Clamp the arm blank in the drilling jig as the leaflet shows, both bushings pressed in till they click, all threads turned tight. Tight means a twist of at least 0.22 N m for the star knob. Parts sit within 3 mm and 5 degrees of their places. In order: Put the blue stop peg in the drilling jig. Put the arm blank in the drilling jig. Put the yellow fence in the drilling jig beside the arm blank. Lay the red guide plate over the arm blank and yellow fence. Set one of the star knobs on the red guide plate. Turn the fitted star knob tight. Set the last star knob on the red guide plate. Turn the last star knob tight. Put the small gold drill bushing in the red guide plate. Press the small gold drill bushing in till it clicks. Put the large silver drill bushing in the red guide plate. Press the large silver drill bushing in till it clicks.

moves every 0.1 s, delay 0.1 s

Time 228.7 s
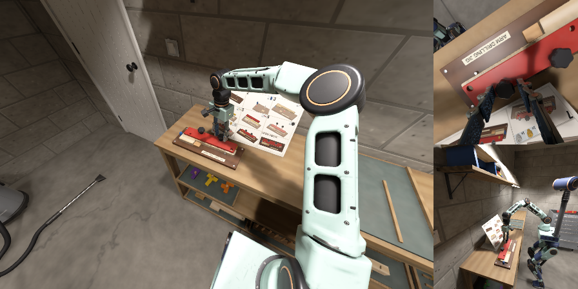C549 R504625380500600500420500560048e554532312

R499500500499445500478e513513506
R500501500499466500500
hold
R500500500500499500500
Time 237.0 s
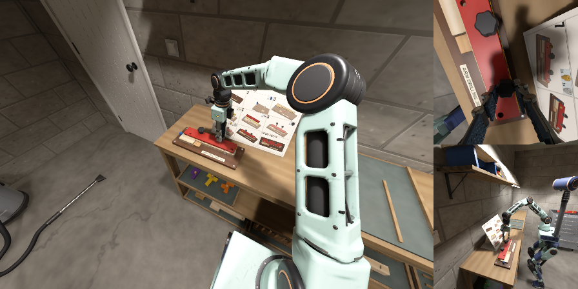C549 R505625380500600499555501583035e544526308

R498500500501552499500
R498500500500551499500
R498500500500551499500
R498500500500552499500
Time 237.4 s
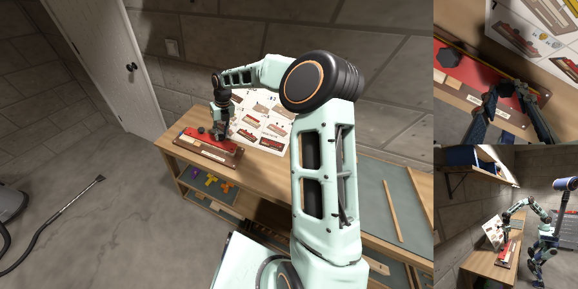C549 R504625380499600499598501521035e540524307

R498500500500551499500
R498500500500551499500
R498500500500551499500
R499500500500549499500
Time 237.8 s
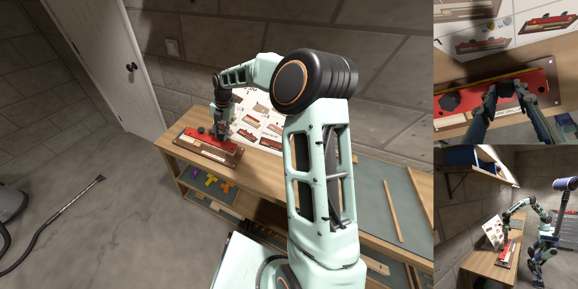C549 R504625380498600499584501446035e534522305

R499500500499538499500
R499500500499526499500
R499500500499521499500
R499500500499520499500
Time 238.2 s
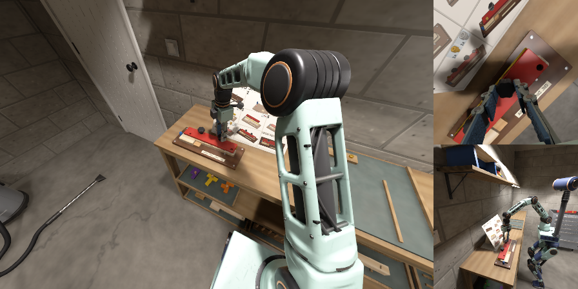C549 R504625380499600500540500409035e530521303

R499500500499519499500
R499500500499519500500
R499500500499520500500
R499500500499520500500e498500501
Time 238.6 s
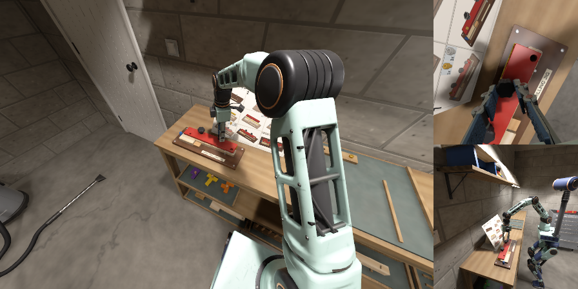C549 R504625380500600500511500401035e528521303

R499500500499519500500
R499500500499519500500
R499500500500520500500
R499500499500520500500
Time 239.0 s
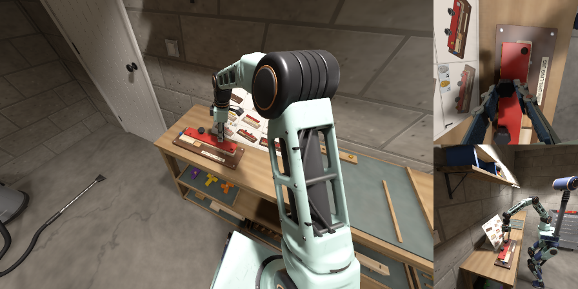C549 R504626381500600500482500402035e526521303

R499500499500520500500
R499500499500519500500
R499500499500512500500
hold
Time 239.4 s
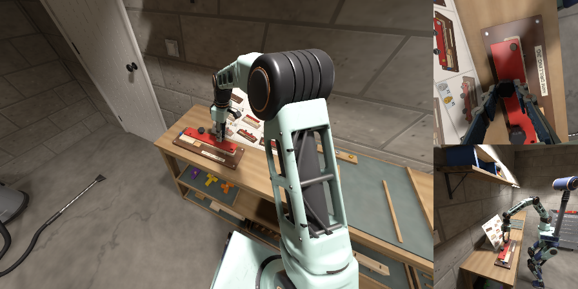C549 R504626380500600500455500411035e524521302

R500500500500498500500
hold
hold
hold
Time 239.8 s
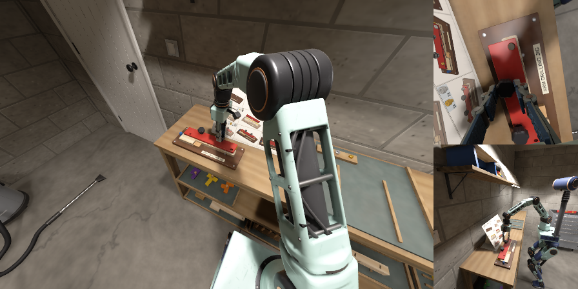C549 R504626381500600500453500412035e524521302

hold
R500500499500506500500
R500500499499514500500
R500500500500499500500
hold
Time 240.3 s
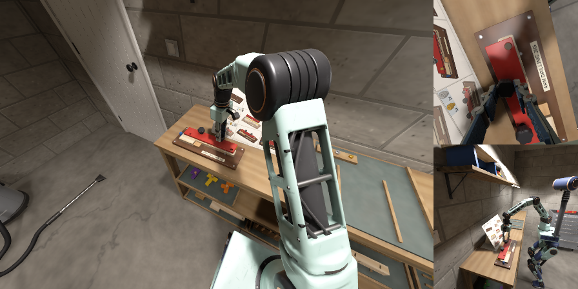C549 R505626381500600500446500416035e523521302

hold
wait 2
R500500500500498500516
hold
R500500500500499500500
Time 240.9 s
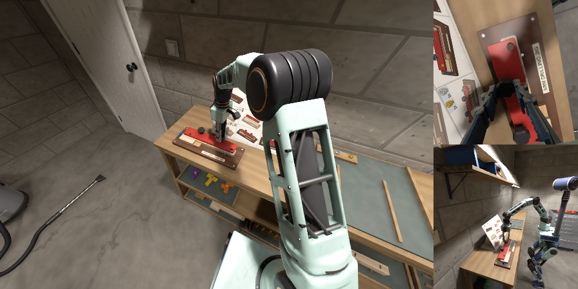C549 R504626381500600500451500413035e524521302

hold
hold
hold
R500485500
R502471498500499500500
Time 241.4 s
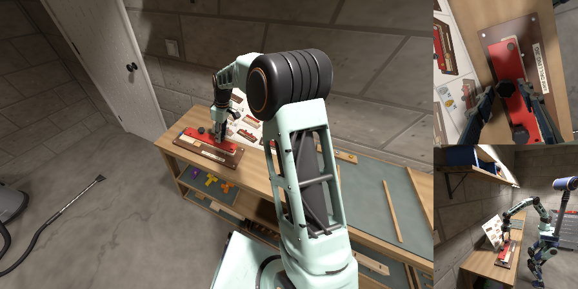C549 R504626381500600500452500413051e524521302

R514468485500494499500
R529473472499489499500
R540482463499485499500
R547491460499482498500
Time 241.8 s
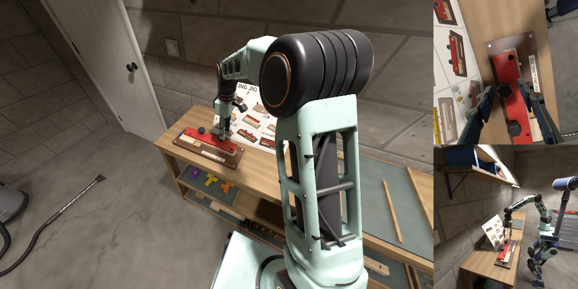C549 R511613374501600500459500409051e528513293

R553496466499481498500
R558498474499481497497
R561499482498481497500
R563499487499482497500
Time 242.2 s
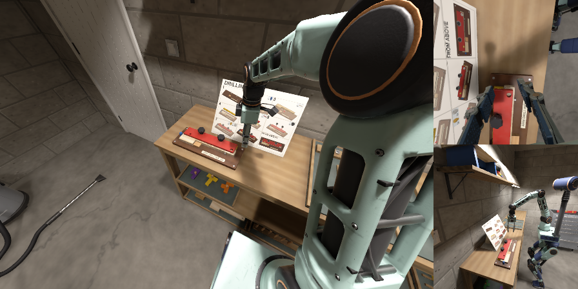C549 R534611360503600501487501401049e537503280

R564500491499482498500
R564500494500482498500
R564501497500482497500
R564500498500483497496
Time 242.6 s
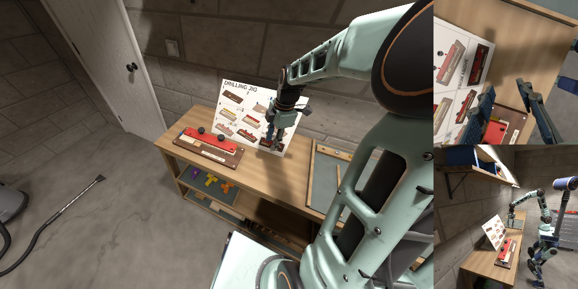C549 R562610355506600502515501401048e546502276

R564501499500483498500
R565501499501482498495
R564501500501482498500
R564502500501483498500
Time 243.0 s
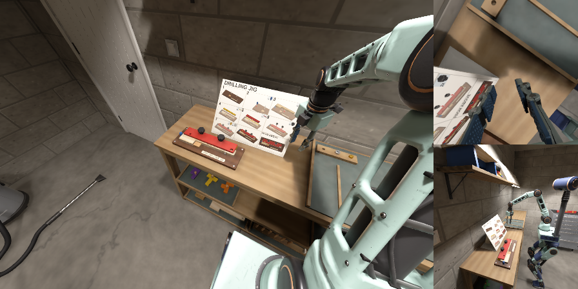C549 R590611354508600504540501409043e555503277

R564503501501483498500
R564503501502483497500
R565503501502483497497
R563504501502483498500
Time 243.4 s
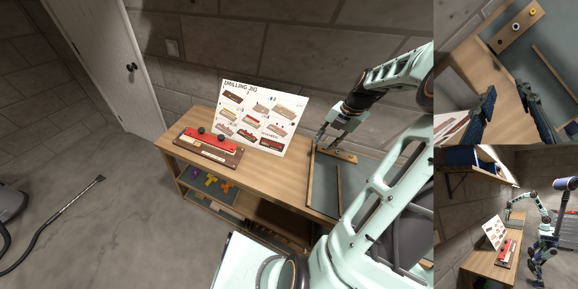C549 R619612354509599508563501422043e568508281

R563507501502483498500
R564509501502483498500
R562510502502483499500
R558512503502484499500
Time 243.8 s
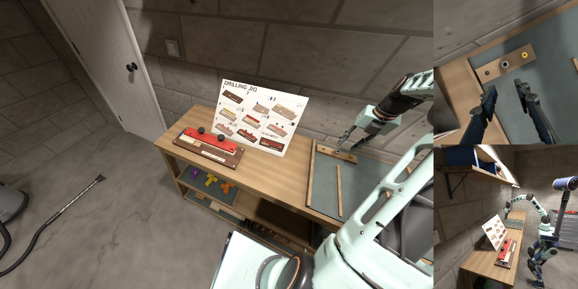C549 R647615355508599513581501441040e584519284

R540518502502489499500
R521522501501495498500
R507518501501498498500
R502511501
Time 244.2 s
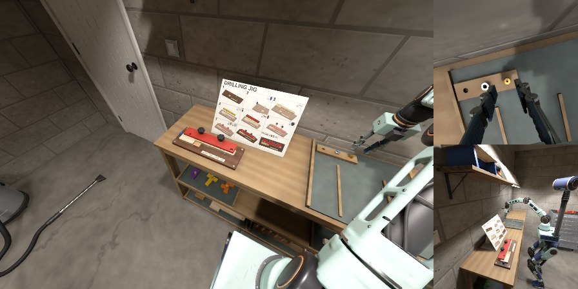C549 R665622355506599516590502456040e598532286

R500505500
hold
hold
hold
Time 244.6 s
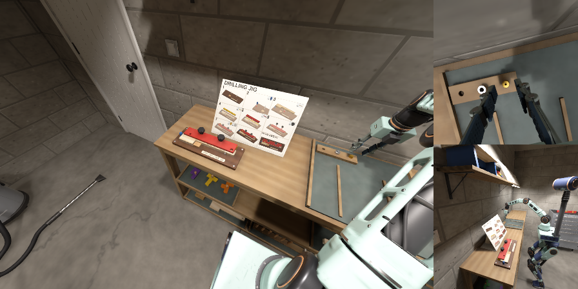C549 R666625355507598516590501456040e599533286

R500512501
R499523501
R499525500499500500500
R500517500500500500469
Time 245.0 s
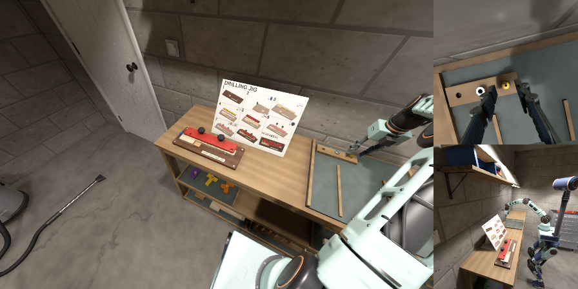C549 R665630355507598516590501456040e599534287

R500509500500500500500
hold
hold
hold
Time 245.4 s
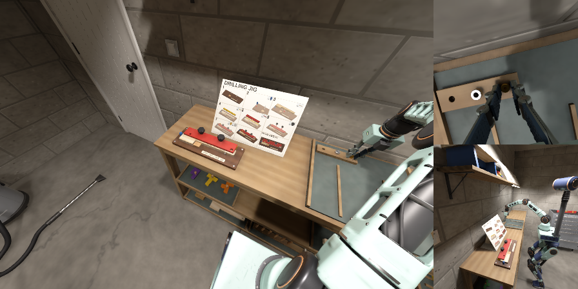C549 R666635355507599516590501456018e600536288

hold
hold
hold
R500488500
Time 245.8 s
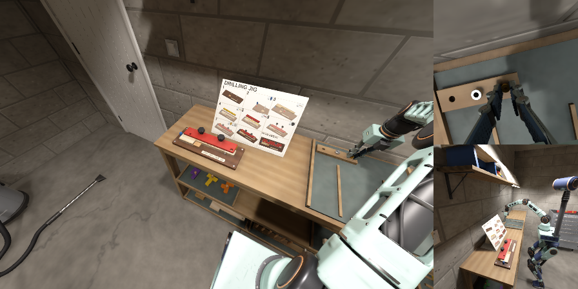C549 R666635355507599516590501456017e600536288

R499476500
R493470499
R483472498
R465478497
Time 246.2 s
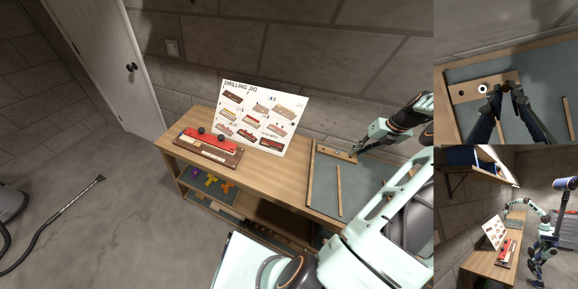C549 R663625355507598516590501456017e598532286

R448485495
R439489494
R438491494
R438493496
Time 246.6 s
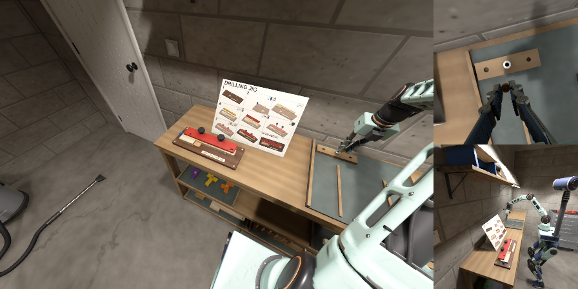C549 R641618353508598516590500456017e584517281

R438493498
R437494500
R438496501
R438497502
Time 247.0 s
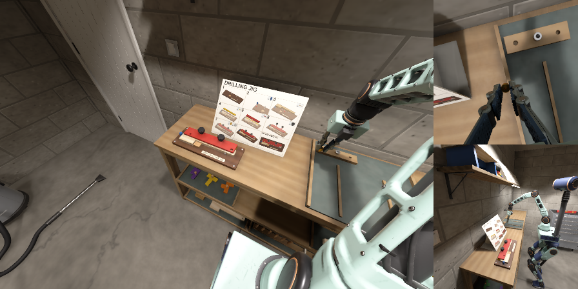C549 R613616352508598516590500456017e569506276

R437496504
R437497505
R437498505
R438498506
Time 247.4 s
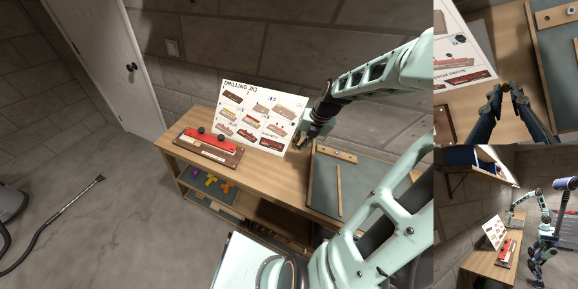C549 R585614354507599516590500456017e557501272

R439498507
R437499507500500500500
R437499507
R438499508
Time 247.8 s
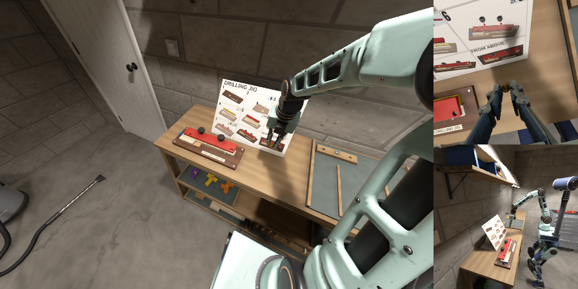C549 R557614357508598515590500456017e548500271

R439499509
R438499510
R439499511
R437500513e486509520
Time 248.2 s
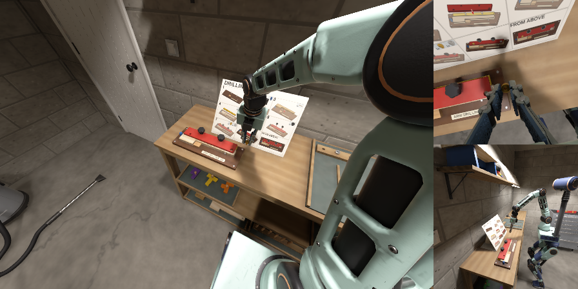C549 R530613361508599515590500456017e541501274

R439500514
R439500516
R439501518
R440501522
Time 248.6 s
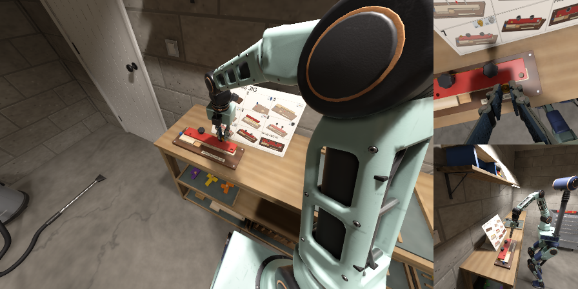C549 R503613368508599515590500456017e533506284

R442502525
R447503531
R449504536
R454506536
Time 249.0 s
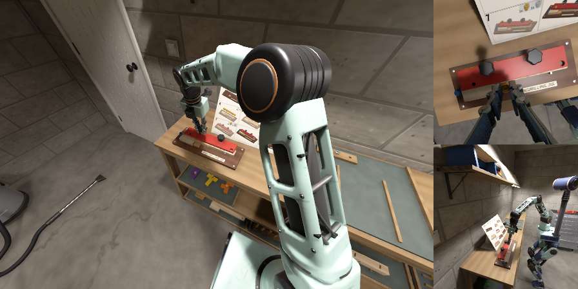C549 R478614380508599514590499456017e520518297

R459507534
R471514525
R486522513
R496519505
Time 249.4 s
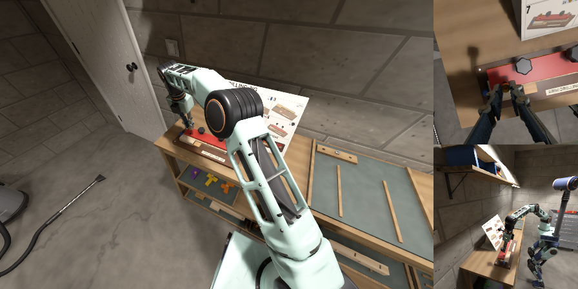C549 R463620392508599514590499456017e507538309

R500512502
R501505500500500500500
R501502500
hold
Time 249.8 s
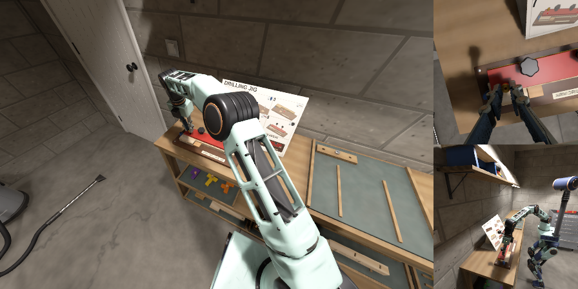C549 R462624393508599515590500456017e506541311

hold
hold
R500501499
R501503497
R501504496500499500500
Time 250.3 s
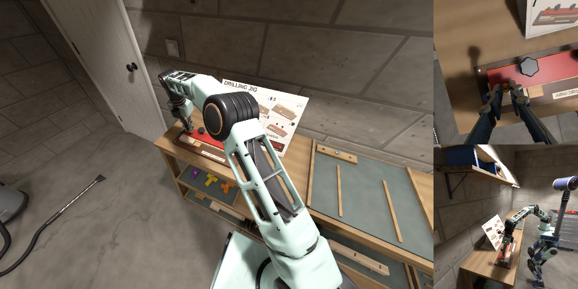C549 R462625392508599515590500456017e506541311

R500504498
R500505500
R500506500
R500506500
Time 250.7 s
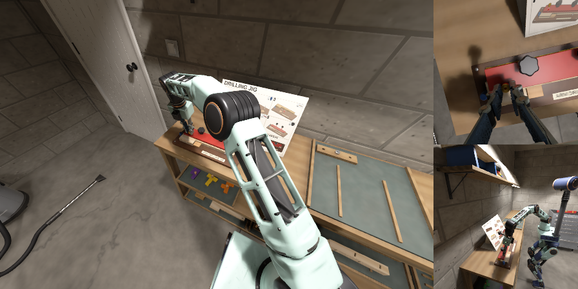C549 R462627392507599515590500457017e506540310

R500506500
R500506500
R500504500
hold
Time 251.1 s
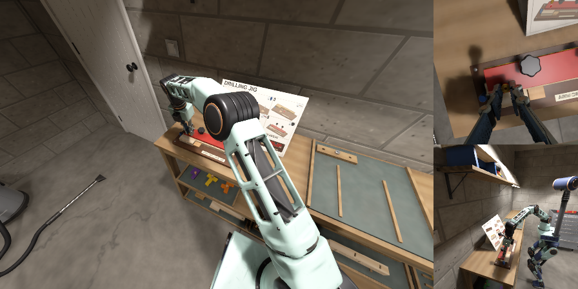C549 R462629392507599515590500457017e506541311

hold
R500503500
R500505499
R500508499
R500511499
R500514499
R500516499
